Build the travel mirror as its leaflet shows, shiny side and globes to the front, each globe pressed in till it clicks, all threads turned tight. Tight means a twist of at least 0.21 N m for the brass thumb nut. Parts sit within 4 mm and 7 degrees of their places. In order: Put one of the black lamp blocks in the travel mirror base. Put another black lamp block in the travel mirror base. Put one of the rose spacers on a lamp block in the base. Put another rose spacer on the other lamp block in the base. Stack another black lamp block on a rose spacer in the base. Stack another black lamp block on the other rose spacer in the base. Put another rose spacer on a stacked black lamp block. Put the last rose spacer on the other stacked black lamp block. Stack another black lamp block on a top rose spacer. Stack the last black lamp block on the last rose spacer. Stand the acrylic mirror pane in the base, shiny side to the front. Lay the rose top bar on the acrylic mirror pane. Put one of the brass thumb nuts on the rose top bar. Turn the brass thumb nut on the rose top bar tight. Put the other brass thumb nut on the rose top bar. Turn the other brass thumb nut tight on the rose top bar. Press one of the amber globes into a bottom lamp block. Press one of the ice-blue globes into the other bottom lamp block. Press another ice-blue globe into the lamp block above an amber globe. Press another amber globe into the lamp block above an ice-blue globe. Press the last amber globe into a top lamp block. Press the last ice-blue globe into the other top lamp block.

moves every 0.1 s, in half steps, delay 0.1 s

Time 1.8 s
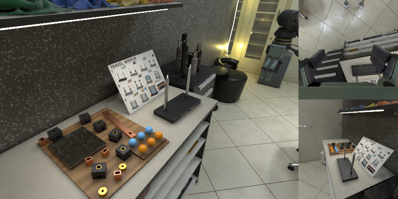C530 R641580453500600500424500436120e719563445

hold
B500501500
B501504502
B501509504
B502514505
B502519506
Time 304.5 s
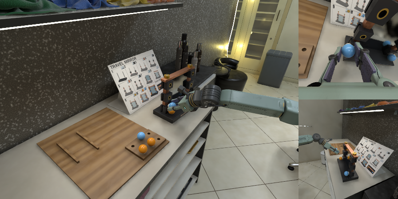C530 R532621451450557565563473572035e643589375

R525494519505500536500
R525494519505498536500
R525494519504498534500
R519496523504496532500
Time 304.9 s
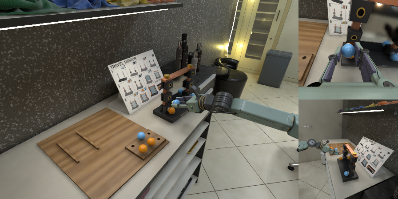C530 R537619455437540566569489572035e653605370

R507498525504496528500
R494504526501498518500e490530503
R486506524501500509500e483516510
R488506514500500504500e485508509
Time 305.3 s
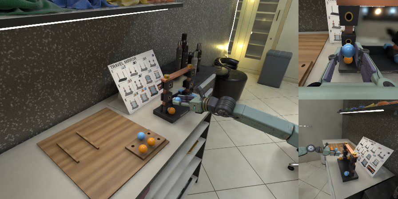C530 R538619461429527565568499573035e655615368

Re497504501
R500500500
hold
hold
R497500501
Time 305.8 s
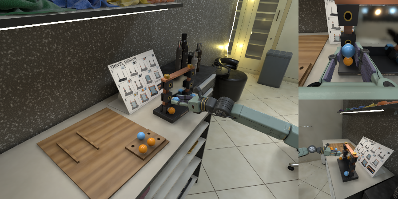C530 R537620462429526566568500573035e653616369

R494500504503502499500
R481500516
R467500528
R477500521
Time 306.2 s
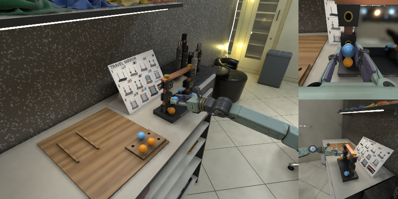C530 R535620463430525566568499573035e651617370

R491500507
hold
hold
R494500504
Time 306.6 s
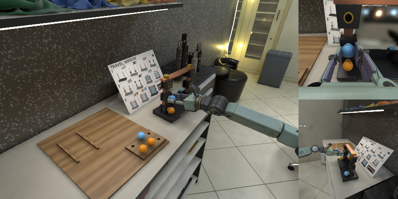C530 R533620465430526566568499573035e648617372

R497500503
R500500500
R503500499
hold
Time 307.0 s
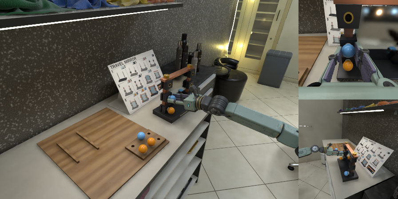C530 R533620465429525566568499573035e648617372

hold
R503500499500500500513
hold
hold
hold
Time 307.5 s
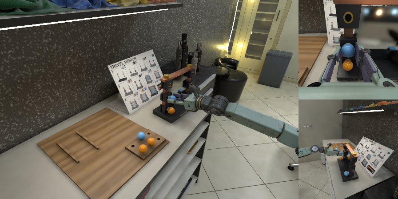C530 R533620465429526566568499573042e649616372

hold
hold
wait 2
R515494484
R531488467501500498506e535492477
